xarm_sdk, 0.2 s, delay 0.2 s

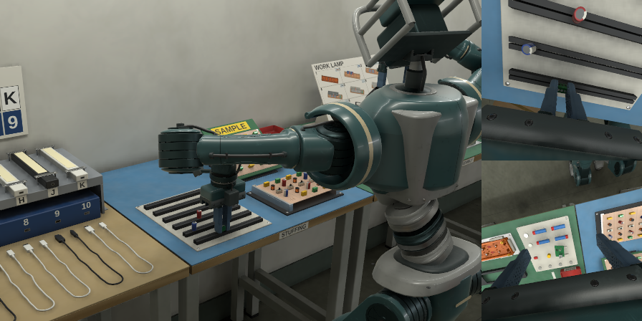R 311 -332 309, 0 0 -100, 0 100 0, 110. L 354 270 24, 0 0 -100, 0 -100 0, 15. Base. Camera -688 1099 732, 71 -60 -37, -64 -77 3
right.set_servo_cartesian([311.3, -331.9, 309.3, 180.0, 0.0, 180.0])
right.set_gripper_position(850)
left.set_servo_cartesian([353.7, 269.6, 23.8, 179.9, -0.2, 0.3])
left.set_gripper_position(113)
base.move(0.0, 0.0, 0.0)

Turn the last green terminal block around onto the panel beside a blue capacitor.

left.set_servo_cartesian([354.9, 254.9, 59.0, 179.7, -0.1, -10.1])
left.set_gripper_position(93)
base.move(-0.1, 0.1, 0.0)
